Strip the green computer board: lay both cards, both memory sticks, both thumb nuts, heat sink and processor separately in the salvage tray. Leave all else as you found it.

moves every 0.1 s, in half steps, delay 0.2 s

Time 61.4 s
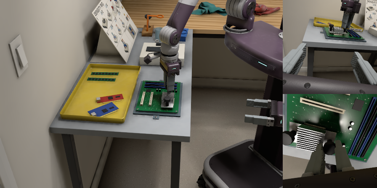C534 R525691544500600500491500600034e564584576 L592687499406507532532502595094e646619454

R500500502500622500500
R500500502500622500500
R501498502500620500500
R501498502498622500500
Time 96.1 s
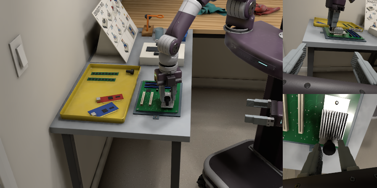C534 R522691523500600500600500500034e562593564 L592687499406507532532502595094e646619454

R501498502500622500500
R502498500500622500500
R500498502498620500500
R500498502498622500500
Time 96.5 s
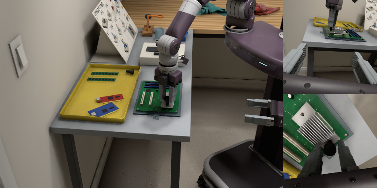C534 R522691523500600500564500423034e562593564 L592687499406507532532502595094e646619454

R501498502498622500500
R501498502498622500500
R501498502499622498500
R500498502499622498500
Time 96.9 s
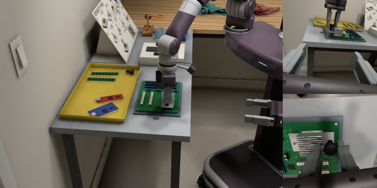C534 R522691523500600500469499405034e562592564 L592687499406507532532502595094e646619454

R500498502500622500500
R501500502500622500500
R501500502500622500500
R501498502500620500500
